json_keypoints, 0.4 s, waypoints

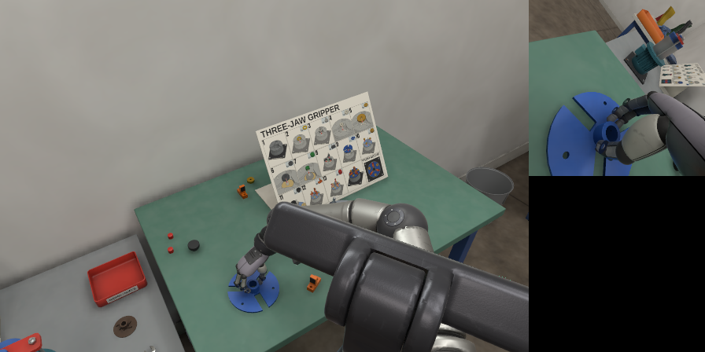R 496 39 876, 0 0 -100, -24 97 0, 25, tips 13 19 105, 20 57 105, 5 58 106, -8 34 55. Base. Camera -77 108 1721, 75 -16 -64, -25 -97 -5
{"arm": {"points": [496.1, 39.1, 996.0, 501.7, 16.8, 876.1, 490.7, 60.8, 875.9], "thumb": [12.7, 19.2, 104.6], "index": [19.9, 56.5, 105.1], "middle": [5.2, 57.9, 105.5], "ring": [-8.1, 33.7, 54.9]}, "base": [0.0, 0.0, 0.000]}

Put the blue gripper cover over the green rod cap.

{"arm": {"points": [496.9, 38.8, 1007.6, 500.5, 24.7, 887.6, 493.6, 52.4, 887.6], "thumb": [14.4, 40.1, 98.4], "index": [18.7, 48.6, 103.0], "middle": [4.8, 46.5, 101.6], "ring": [-8.1, 33.7, 50.9]}, "base": [-0.1, 0.2, -0.001]}
